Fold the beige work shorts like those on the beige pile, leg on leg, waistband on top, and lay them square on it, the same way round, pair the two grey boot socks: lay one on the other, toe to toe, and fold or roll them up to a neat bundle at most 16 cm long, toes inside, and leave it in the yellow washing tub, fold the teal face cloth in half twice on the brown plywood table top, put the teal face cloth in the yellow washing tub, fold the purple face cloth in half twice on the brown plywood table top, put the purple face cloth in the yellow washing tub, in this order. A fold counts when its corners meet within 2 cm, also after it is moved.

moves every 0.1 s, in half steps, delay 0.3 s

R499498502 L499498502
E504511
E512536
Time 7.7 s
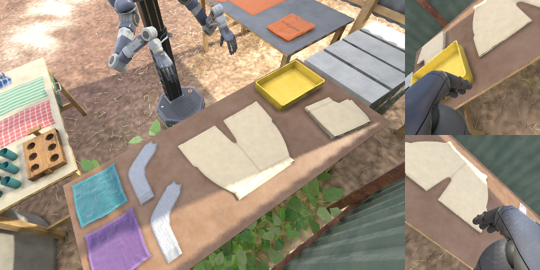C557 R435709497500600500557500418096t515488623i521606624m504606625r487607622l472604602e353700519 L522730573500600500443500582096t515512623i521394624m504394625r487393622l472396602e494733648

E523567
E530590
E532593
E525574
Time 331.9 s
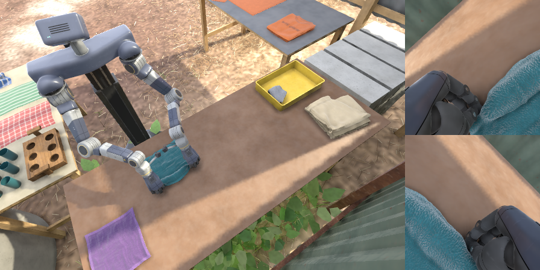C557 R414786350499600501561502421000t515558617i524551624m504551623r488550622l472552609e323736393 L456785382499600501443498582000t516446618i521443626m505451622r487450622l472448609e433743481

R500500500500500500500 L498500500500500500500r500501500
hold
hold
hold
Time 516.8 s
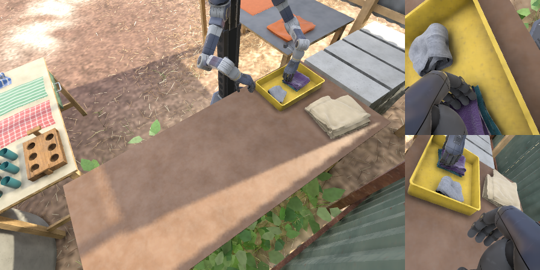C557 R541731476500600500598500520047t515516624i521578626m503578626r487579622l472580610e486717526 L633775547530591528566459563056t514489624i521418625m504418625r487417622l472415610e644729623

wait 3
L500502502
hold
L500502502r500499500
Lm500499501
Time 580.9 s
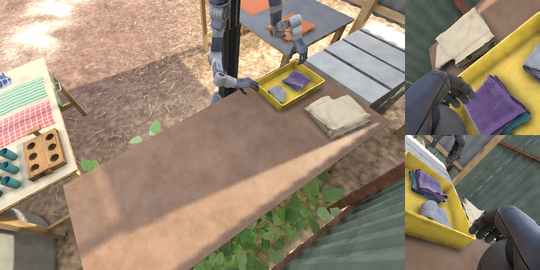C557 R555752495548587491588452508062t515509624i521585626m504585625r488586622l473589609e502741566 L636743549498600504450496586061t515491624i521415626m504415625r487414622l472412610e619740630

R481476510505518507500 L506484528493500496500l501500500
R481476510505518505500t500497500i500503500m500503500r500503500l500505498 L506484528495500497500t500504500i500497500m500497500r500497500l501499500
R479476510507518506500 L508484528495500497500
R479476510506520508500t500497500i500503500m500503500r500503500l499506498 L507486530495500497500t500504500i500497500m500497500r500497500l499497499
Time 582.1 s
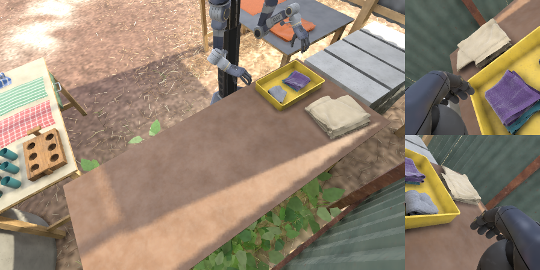C557 R542738500529595486589468467081t515499624i521595626m504595626r487595622l473593608e507742573 L642734566506599490450512586080t515501624i521406626m504406625r487405622l472406607e593741634

R481482512507518506500 L510492535495500497500e463490483
R481484512505518505500i500502500m500502500r500502500l500502499 L508492535495502497500t500502500m500498500r500498500e470492487
R485486511505514505500 L507494530497500497500e478494489
R490490510503510503500t500499500l500501499 L505496524497500497500t500501500i500499500m500499500l500498499e486496491
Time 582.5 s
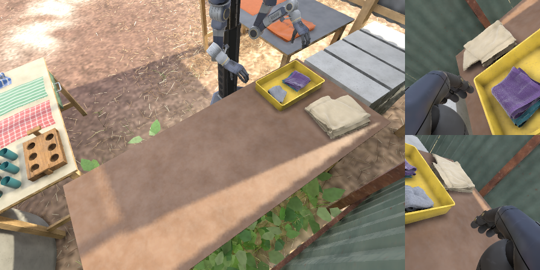C557 R537733503521597487584475452088t515495624i521598626m504598626r487598622l472598606e507742574 L644732574509598485450517585087t515504624i521402626m504402625r487402622l473402606e581739631

R492492506502506502500 L505498515e494498492
R495496505502504502500 L502498511e497500495
Le498500498
R500498502
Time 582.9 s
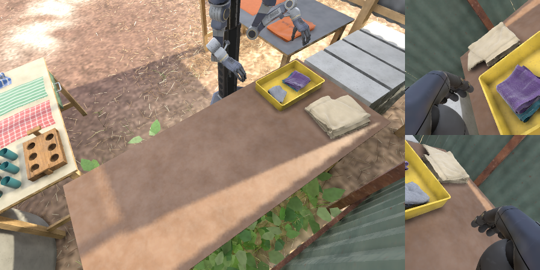C557 R534731504518598488581478445090t515494624i521599626m504599626r487599622l473597606e507742574 L646731579511598482451521585090t515506624i521401626m504401625r487401622l473402606e577738629

hold
hold
hold
hold
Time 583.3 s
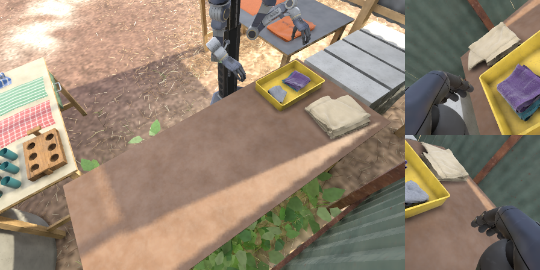C557 R534731504517598488580480444090t515494624i521599626m504599626r487599622l473596606e507742573 L646731580511598482451520585090t515506624i521400626m504401625r487401622l473401605e577738628

hold
hold
hold
hold
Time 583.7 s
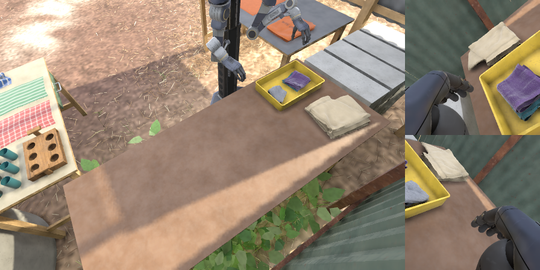C557 R534731504517598488580480444090t515494624i521599626m504599626r487599622l473596606e506742573 L646731580510598483451520585090t515506624i521400626m504401625r487401622l473401605e577738628

hold
hold
hold
hold
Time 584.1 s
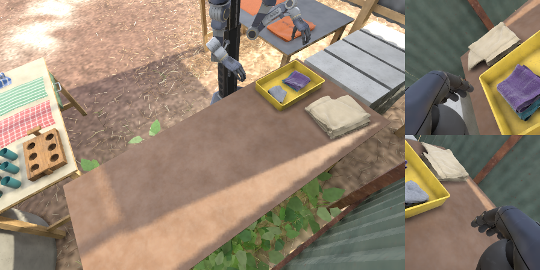C557 R534731504517598488580480444090t515494624i521599626m504599626r487599622l473596606e506742573 L646731580510598483451520585090t515506624i521400626m504401625r487401622l473401605e577738628

done
